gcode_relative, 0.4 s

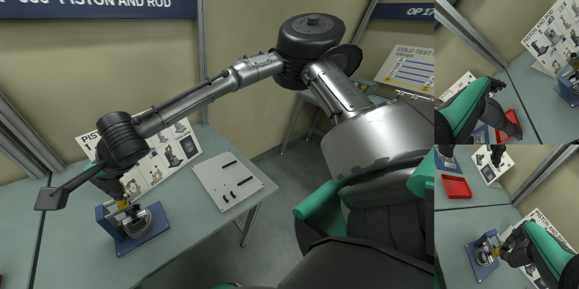R 399 37 237, 0 0 -100, 83 56 0, 1, tips 15 36 124, 16 58 126, 6 45 63, -10 43 56, -22 41 51. L 401 270 313, 0 0 -100, -100 0 0, 96, tips 15 12 123, 21 -106 124, 4 -106 125, -13 -107 122, -28 -104 102. Base. Camera 88 -47 582, 63 -42 -65, -54 -84 2

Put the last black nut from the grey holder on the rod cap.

T1 G91 G1 X0.8 Y-0.2 Z0.1 A0.5 B0.0 C-41.9 S0.3
